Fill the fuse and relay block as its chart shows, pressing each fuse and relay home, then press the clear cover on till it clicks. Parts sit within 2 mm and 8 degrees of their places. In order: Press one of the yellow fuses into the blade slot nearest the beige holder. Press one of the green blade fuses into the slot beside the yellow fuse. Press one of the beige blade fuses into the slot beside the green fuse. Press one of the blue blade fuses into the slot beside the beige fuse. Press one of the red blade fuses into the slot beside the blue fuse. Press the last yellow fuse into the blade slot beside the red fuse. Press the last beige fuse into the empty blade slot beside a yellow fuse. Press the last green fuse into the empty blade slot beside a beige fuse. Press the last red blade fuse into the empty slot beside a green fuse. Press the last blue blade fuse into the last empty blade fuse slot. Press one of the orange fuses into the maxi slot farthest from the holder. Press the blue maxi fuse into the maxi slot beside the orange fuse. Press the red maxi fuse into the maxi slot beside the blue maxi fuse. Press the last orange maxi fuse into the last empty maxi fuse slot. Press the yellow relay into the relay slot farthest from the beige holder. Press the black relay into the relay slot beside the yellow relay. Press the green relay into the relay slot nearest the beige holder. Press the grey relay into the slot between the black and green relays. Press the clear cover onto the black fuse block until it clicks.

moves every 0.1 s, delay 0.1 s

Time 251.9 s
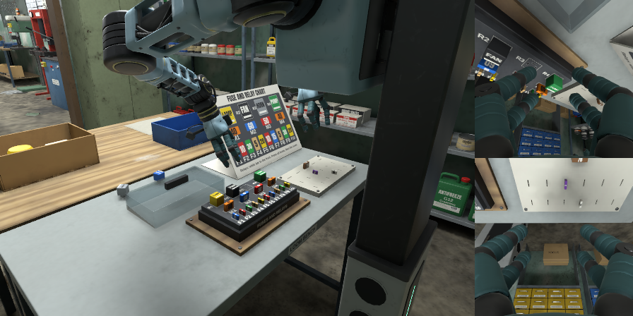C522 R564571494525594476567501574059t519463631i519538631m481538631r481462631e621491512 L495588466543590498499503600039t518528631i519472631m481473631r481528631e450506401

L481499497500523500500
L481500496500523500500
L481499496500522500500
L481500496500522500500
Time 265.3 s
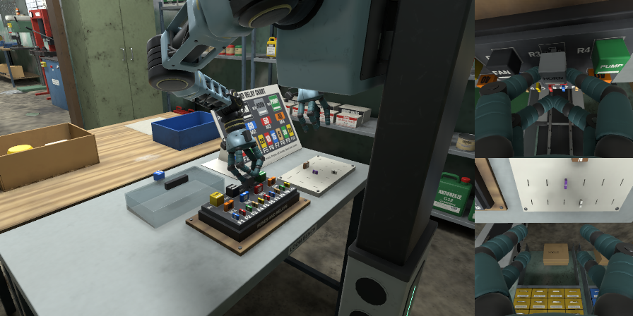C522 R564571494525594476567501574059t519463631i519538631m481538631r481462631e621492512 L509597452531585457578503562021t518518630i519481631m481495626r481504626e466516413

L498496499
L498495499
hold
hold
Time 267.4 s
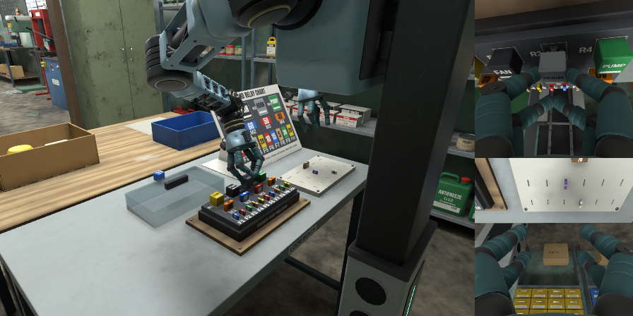C522 R564571494525594476567501574059t519463631i519538631m481538631r481462631e621491512 L509597452531585457578503562021t518519630i519481631m481495626r481504626e465516412

L500502498
hold
hold
L500504498
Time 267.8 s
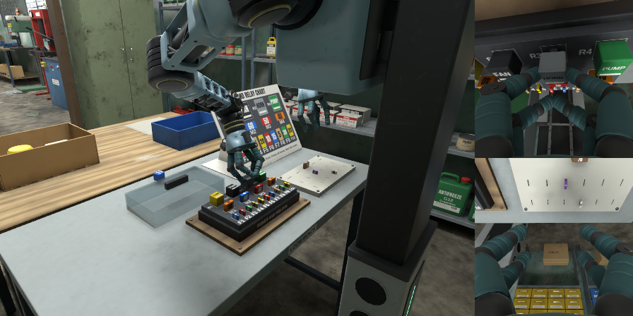C522 R564571494525594476567501574059t519463631i519538631m481538631r481462631e621492512 L509597452531585457578503562021t518519630i519481631m481495626r481504626e466516412

L500506498
L500508498
L500509498
L500510498
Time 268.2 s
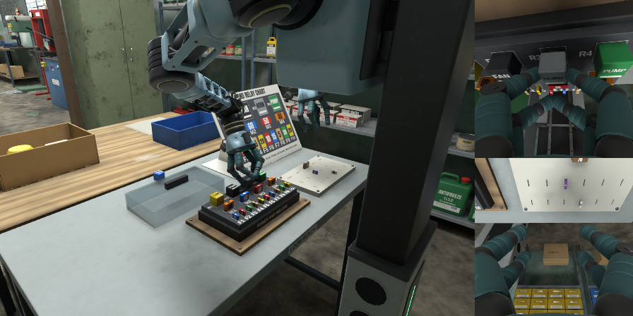C522 R564571494525594476567501574059t519463631i519538631m481538631r481462631e621491512 L509598452531585457578503562021t518518630i519481631m481495626r481504626e466517413

L500511498t501471485i500543471
hold
hold
Lt501470485i500545470m500528479r500472479
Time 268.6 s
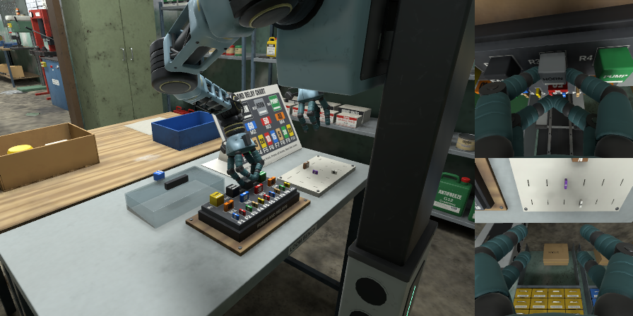C522 R564571494525594476567501574059t519463631i519538631m481538631r481462631e621492512 L509600452531585457578503562021t518518630i519481631m481495626r481504626e467517413

hold
Lt501470484i500545468r500472478
Lt501477489i500537479m500522485r500478485
L500503497t500492497i500514495m500508496r500492496
L500500497t500501500i500499500m500499500r500501500
L500499498t500503500i500497500m500497500r500503500
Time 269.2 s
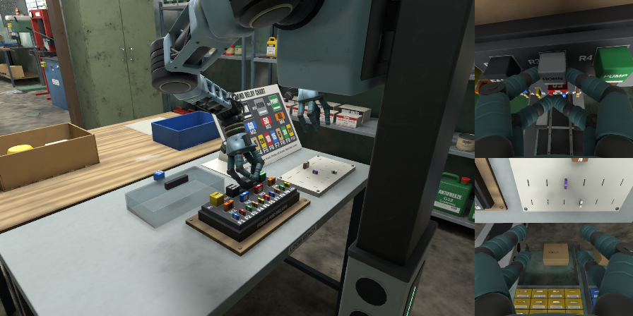C522 R564571494525594476567501574059t519463631i519538631m481538631r481462631e620492512 L509600452530585457578503562022t518519630i519480631m481494626r481505626e467517413

L500499498t500504500i500495500m500495500r500504500
L500498498t501507501i500494500m500488503r500513503
L500495497t501507501i500496500m500486504r500515504
L500486498501499500500t501502501i500499500m500487503r500514503
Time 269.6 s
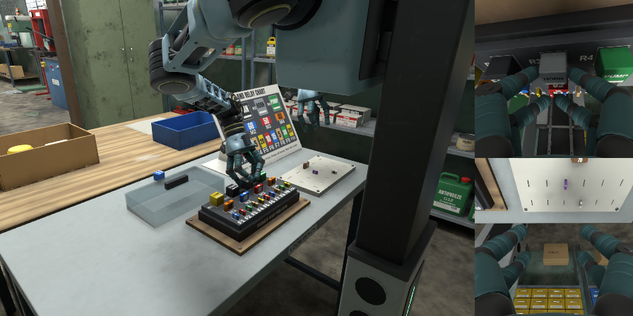C522 R564571494525594476567501574059t519463631i519538631m481538631r481462631e621492512 L509599452531585457578503562034t518525630i519475631m481486628r481513628e467517413

L497477499501497501500i500501500m500492502r500509502
L489473500502491502500m500495501
L481476500503484503500
L475483500504480504500
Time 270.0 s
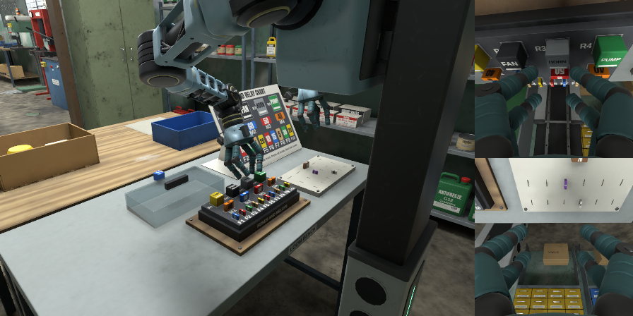C522 R564571494525594476567501574059t519463631i519538631m481538631r481462631e621492512 L507593452531586459575503565035t519526631i519474631m481477630r481524630e462514411

L473491500505479505500
L474497500504479505500
L476499501504479505500
L479499501503478505500e486491483
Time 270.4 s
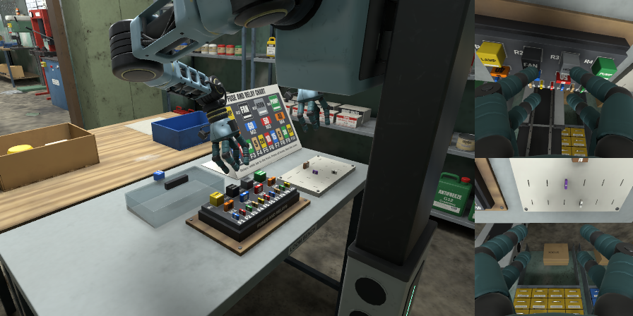C522 R564571494525594476567501574059t519463631i519538631m481538631r481462631e621491512 L497589453535590474554503584034t519525631i519475631m481475631r481524631e453510402

L480499500503479506500
L481499500503479506500
L482500499502479507500
L483500500502479507500
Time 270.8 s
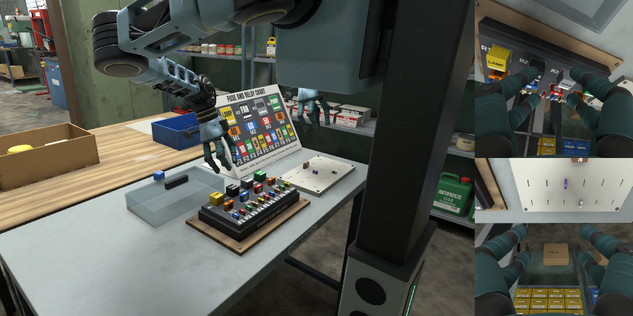C522 R564571494525594476567501574059t519463631i519538631m481538631r481462631e621491512 L490589454533593487529503596034t519525631i519475631m481475631r481524631e448506396

L483500500502479507500
L484499501501479507500
L484499500501478507500
L484499500500479507500
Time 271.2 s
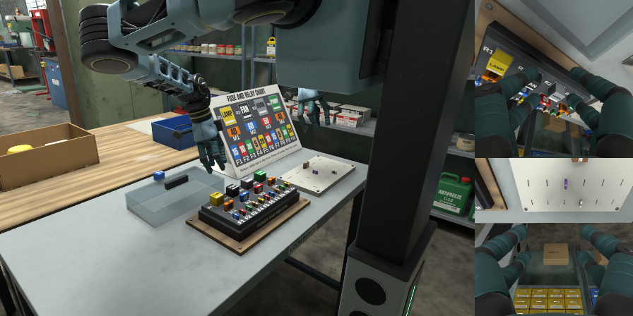C522 R564571494525594476567501574059t519463631i519538631m481538631r481462631e621491512 L485589455528596496506502600034t519525631i519475631m481475631r481524631e445504392

L483500500500479507500
L483500501499479507500
L483500501499479507500
L482499501499479507500
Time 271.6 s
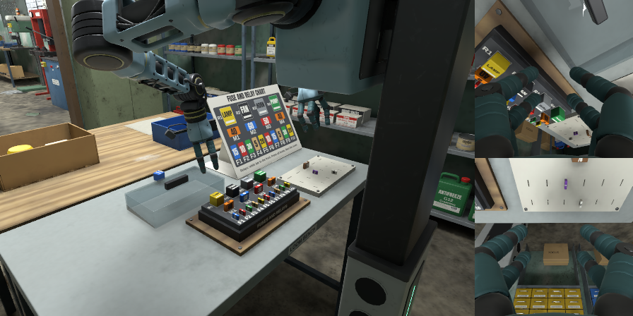C522 R564571494525594476567501574059t519463631i519538631m481538631r481462631e621491512 L478589456519598503476502597034t519525631i519475631m481475631r481524631e443503389

L481499501499479507500
L480499501498479507500
L478500502497479506500
L475500503497479506500
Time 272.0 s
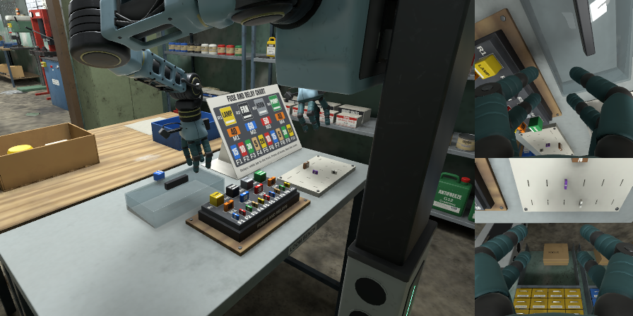C522 R564571494525594476567501574059t519463631i519538631m481538631r481462631e621491512 L470589457510599504452501588034t519525631i519475631m481475631r481524631e443501389

L473499503497479506500
L469499504497480506500
L468501504497482505500
L473507503498488504500
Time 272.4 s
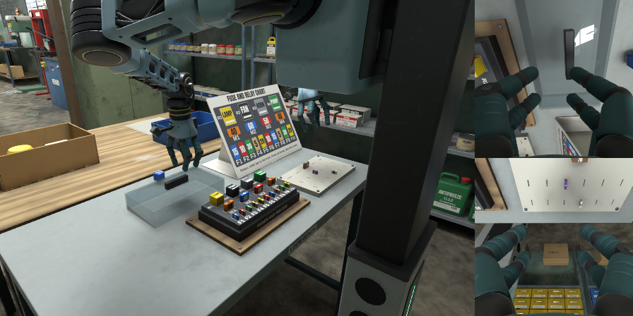C522 R564571494525594476567501574059t519463631i519538631m481538631r481462631e621491512 L460589458502600502431500573034t519525631i519475631m481475631r481524631e443501390

L482513501
L491512499
L497507499500500500500
hold
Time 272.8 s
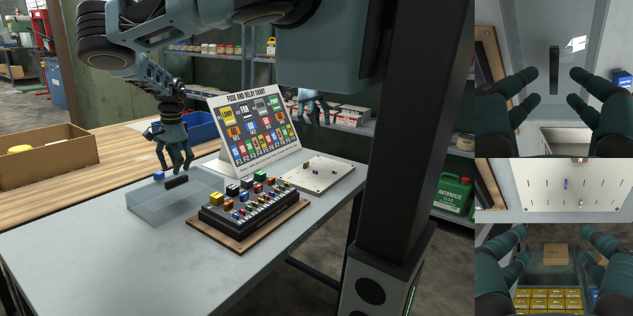C522 R564571494525594476567501574059t519463631i519538631m481538631r481462631e621491512 L454593459500600500426500567034t519525631i519475631m481475631r481524631e444503391

hold
hold
L500511498
L501522498
L501527499
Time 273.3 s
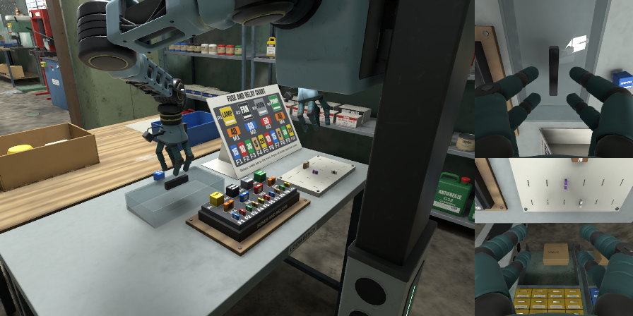C522 R564571494525594476567501574059t519463631i519538631m481538631r481462631e621491512 L454594459500600500426500567034t519525631i519475631m481475631r481524631e444503392

L501524499
L500517499
L500511498
hold
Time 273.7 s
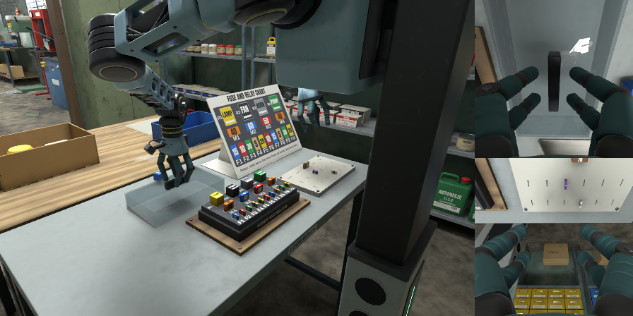C522 R564571494525594476567501574059t519463631i519538631m481538631r481462631e621491512 L454603459500600500426500567034t519525631i519475631m481475631r481524631e447508394

hold
hold
Lt500496500i500505500m500504500r500496500
hold
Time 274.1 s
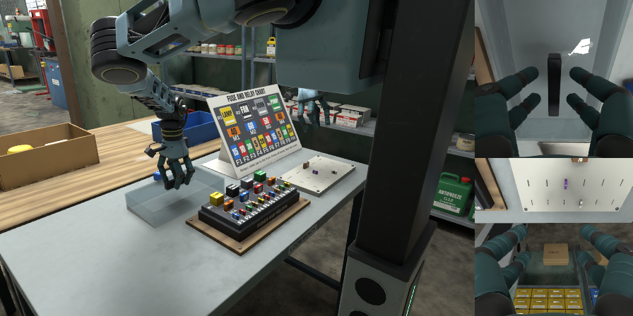C522 R564571494525594476567501574059t519463631i519538631m481538631r481462631e621491512 L454604459500600500426500567034t519525631i519475631m481475631r481524631e448509394

Lt500496500i500505500m500504500r500496500
Lt500496500i500505500m500504500r500496500
Lt500496500i500505500m500504500r500496500
Lt500496500i500505500m500504500r500496500
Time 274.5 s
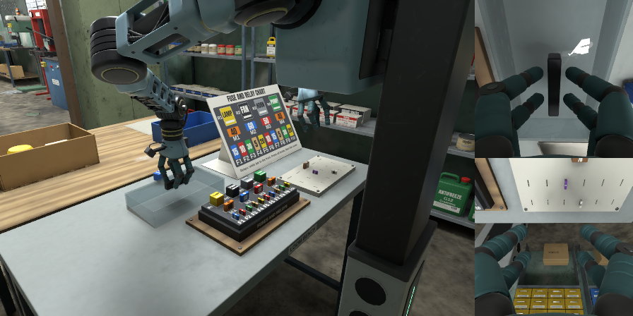C522 R564571494525594476567501574059t519463631i519538631m481538631r481462631e621491512 L454604459500600500426500567022t519520631i519481631m481480631r481519631e447509394

Lt500496500i500505500m500504500r500496500
Lt500496500i500505500m500504500r500496500
Lt500496500i500505500m500504500r500496500
Lt500496500i500505500m500504500r500496500
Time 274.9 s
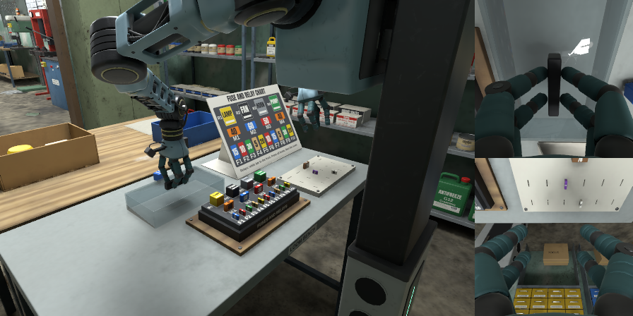C522 R564571494525594476567501574059t519463631i519538631m481538631r481462631e621491512 L454604459500600500426500567013t519515631i519486631m481485631r481515631e447509394

Lt500501500i500500499m500504500r500496500
Lt500499500i500503499m500501500r500499500
Lt500485493i500525487m500522489r500478489
Lt500471483i500542470m500540471r500460471
L500498499t500464474i500549453m500547455r500452454
L501490499e497492501
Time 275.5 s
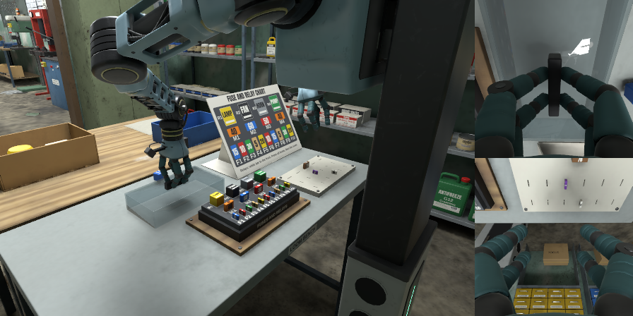C522 R564571494525594476567501574059t519463631i519538631m481538631r481462631e621491512 L454604459500600500426500567007t519512630i519489631m481488630r481512631e448509394

L501479499t500466475r500454455
L500464499t500467476
L501452499r500454456
L505444497
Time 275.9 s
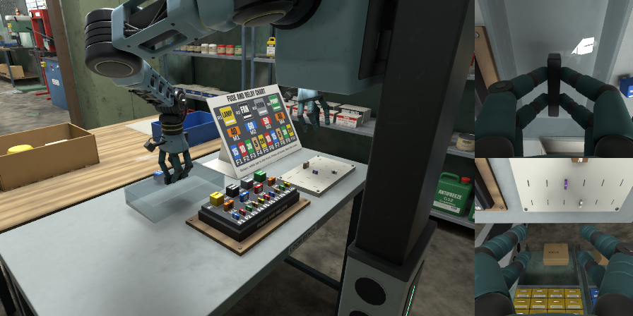C522 R564571494525594476567501574059t519463631i519538631m481538631r481462631e621491512 L454598459500600500426500567006t519511629i519489631m481489630r481511630e445505393

L514445494
L530461489
L546479485
L556493481
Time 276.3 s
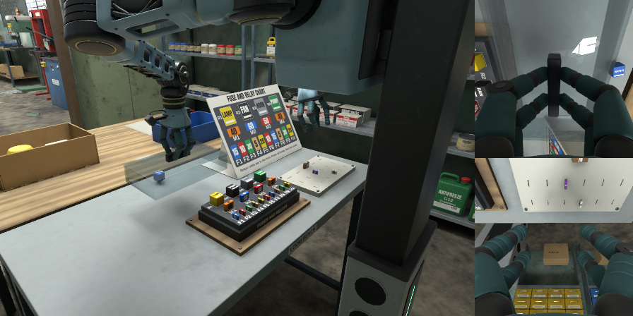C522 R563571494525594476567501574059t519463631i519538631m481538631r481462631e621491512 L458580458500600501426499567006t519511629i519489631m481489630r481511630e441496388

L560498480e503500508
L561499480
L561499480
L561499480i500548452
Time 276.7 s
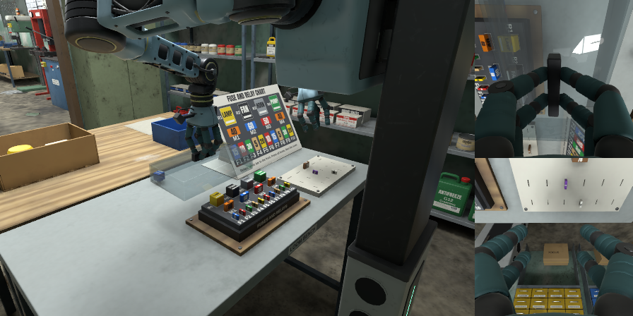C522 R564571494525594476567501574059t519463631i519538631m481538631r481462631e621491512 L479579451499600500426499567006t519511629i519489631m481489630r481511630e442496390

L559499480
L555500481
L549501483
L535509487
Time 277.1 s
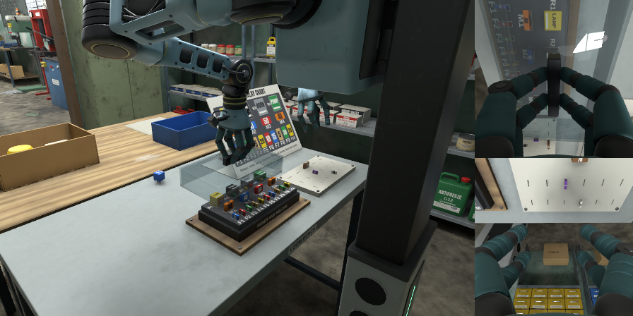C522 R564571494525594476567501574059t519463631i519538631m481538631r481462631e621491512 L500579445499600500426499567006t519511629i519489631m481489630r481511630e446499397

L520517492e510511511
L508523495
L503522497
L501515498
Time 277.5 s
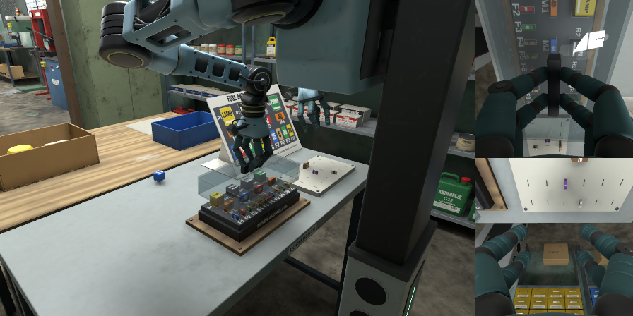C522 R564571494525594476567501574059t519463631i519538631m481538631r481462631e621491512 L509584442500600500426500567006t519511629i519489631m481489630r481511630e450503401

hold
L500501499
hold
hold
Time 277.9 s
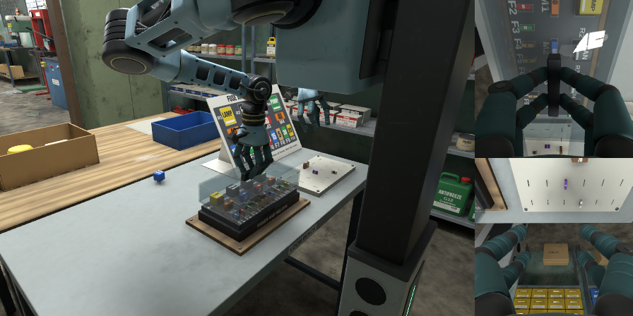C522 R564571494525594476567501574059t519463631i519538631m481538631r481462631e621491512 L509588442500600500426500567006t519511629i519489631m481489630r481511630e450506402

L499503499499500499500
L499507499498500497500
L499510498
L500509498t499467477i500548451
L500506498
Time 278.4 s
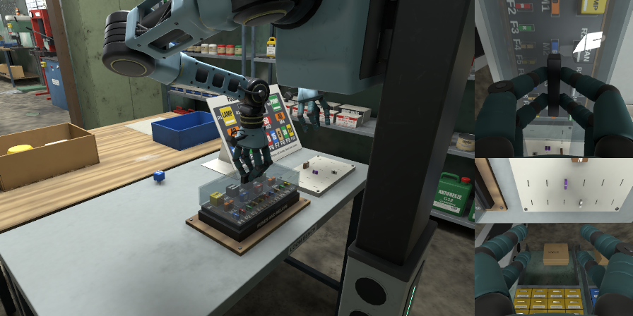C522 R564571494525594476567501574059t519463631i519538631m481538631r481462631e621491512 L509591442502600498426503567006t519511629i519489631m481489630r481511630e451507401

L500502499
hold
hold
L500501499
L500503499
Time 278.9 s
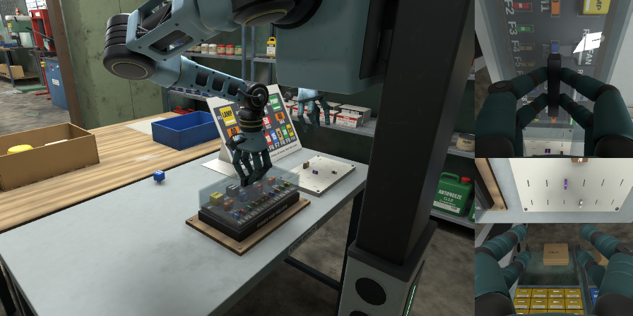C522 R564571494525594476567501574059t519463631i519538631m481538631r481462631e621491512 L509592442503600498426503567006t518511629i519489631m481489630r481511630e451508401

L501505498
L500505498
L500505499
L500507499
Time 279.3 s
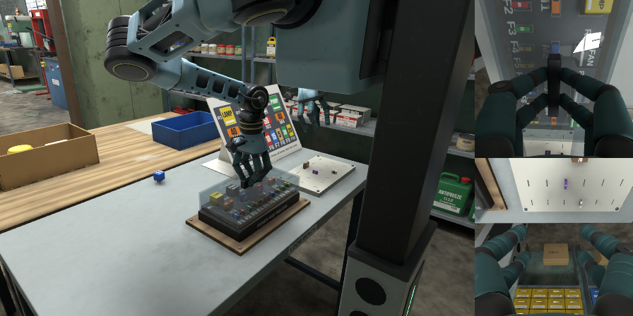C522 R564571494525594476567501574059t519463631i519538631m481538631r481462631e621491512 L509594441503600498426503567006t518511629i519489631m481489630r481511630e451509401

L500509499
L500510499
L500510499t500467476i500547453
hold
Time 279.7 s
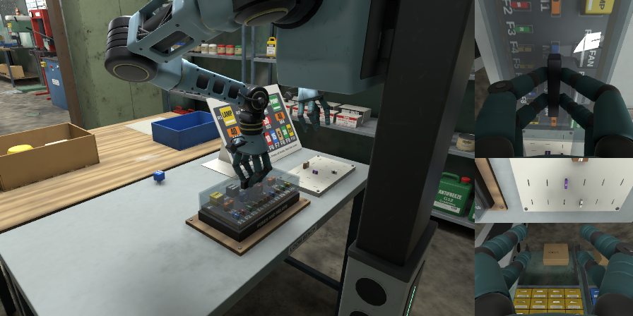C522 R564571494525594476567501574059t519463631i519538631m481538631r481462631e620491512 L509594441503600498426503567006t518511629i519489631m481489630r481511630e451509401

L500507499
L500505499
L500502499
L500500499
L500497499
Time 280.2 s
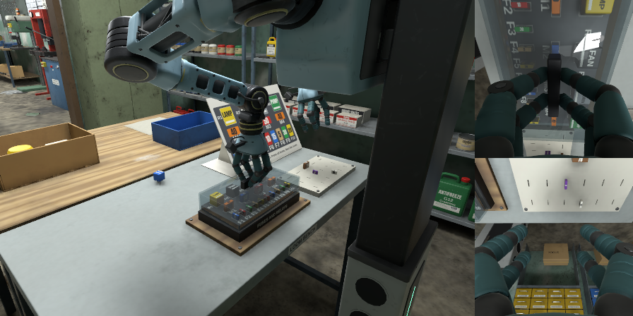C522 R564571494525594476567501574059t519463631i519538631m481538631r481462631e620491512 L509594441503600498426503567006t518511629i519489631m481489630r481511630e451509401

L500495499
hold
hold
hold
L500498499t500481490i500530481m500529482r500471482
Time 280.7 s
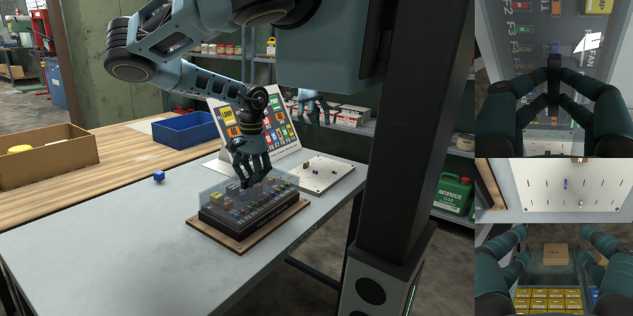C522 R564571494525594476567501574059t519463631i519538631m481538631r481462631e621491512 L509594441503600498426503567006t518511629i519489631m481489630r481511630e451509401

L500499499t500499500i500499500m500499500r500499500
Lt500502500i500498500m500498500r500502500
Lt500504500i500496500m500496500r500504500
Lt500511501i500488500m500490500r500511500
L500500499t500514501i500486499m500487500r500513500
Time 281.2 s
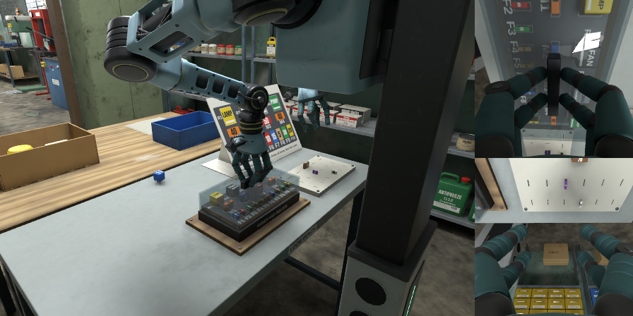C522 R564571494525594476567501574059t519463631i519538631m481538631r481462631e621491512 L509594441503600498426503567014t518515630i519485631m481484631r481515630e451509401

Lt500509501i500490500m500491500r500510500
L500497499i500496500r500505500
L500485498m500499500
L499471498
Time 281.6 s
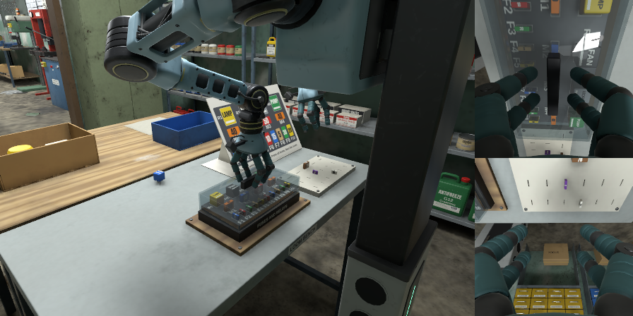C522 R564571494525594476567501574059t519463631i519538631m481538631r481462631e621491512 L509593442503600498426503567036t518526631i519474631m481474631r481526631e451509401

L495456496e488474496
L487448492
L472451485
L459461478
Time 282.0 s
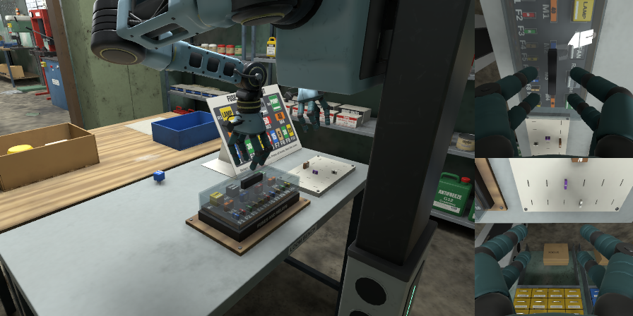C522 R564571494525594476567501574059t519463631i519538631m481538631r481462631e621491512 L506578440503600499426503567036t518526631i519474631m481474631r481526631e447501399

L449471473
L445476471
L445478472
L449480473
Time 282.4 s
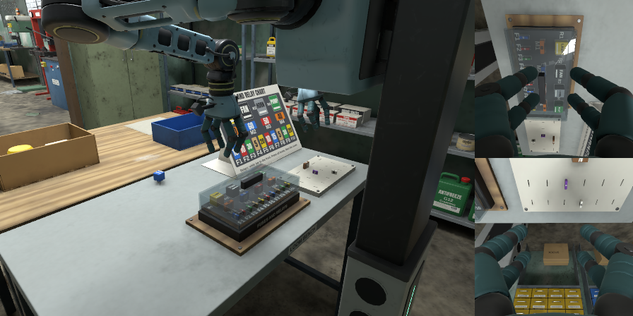C522 R563571494525594476567501574059t519463631i519538631m481538631r481462631e621491512 L488567432503600499426503567036t518526631i519474631m481474631r481526631e439491381

L457484477
L468488482e500488465
L481493489
hold
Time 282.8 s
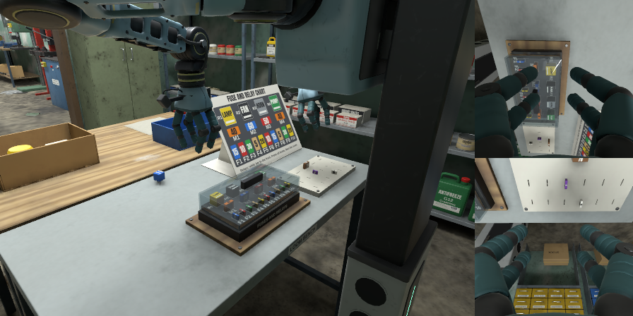C522 R564571494525594476567501574059t519463631i519538631m481538631r481462631e621491512 L474562424503600499426503567036t518526631i519474631m481474631r481526631e437486362

hold
hold
hold
hold
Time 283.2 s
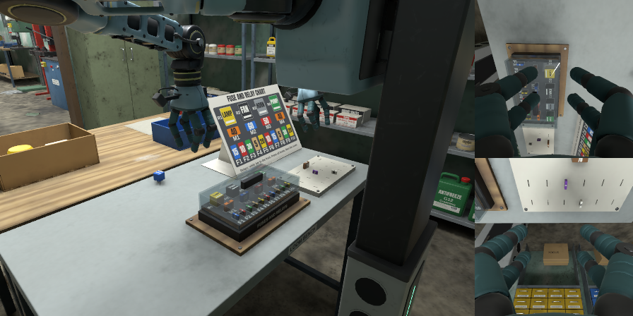C522 R563571494525594476567501574059t519463631i519538631m481538631r481462631e621491512 L473561424503600498426503567036t518526631i519474631m481474631r481526631e437485360

hold
hold
hold
hold
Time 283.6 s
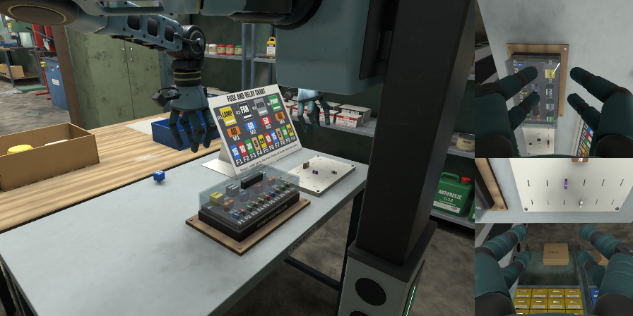C522 R564571494525594476567501574059t519463631i519538631m481538631r481462631e621491512 L473561424503600498426503567036t518526631i519474631m481474631r481526631e437485360

hold
hold
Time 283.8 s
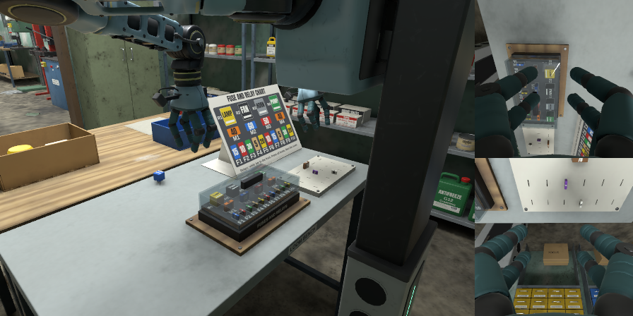C522 R564571494525594476567501574059t519463631i519538631m481538631r481462631e621491512 L473561424503600498426503567036t518526631i519474631m481474631r481526631e437485360

hold
hold
hold
hold
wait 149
done
